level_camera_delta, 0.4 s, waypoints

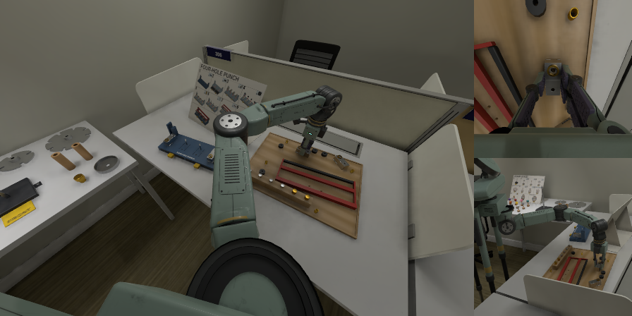R 306 511 512, 0 100 0, 59 0 81, 26. Base. Head 12 48. Camera 544, 0 74 67, 100 0 0

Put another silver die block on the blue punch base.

R474433501500499500491 B500500500
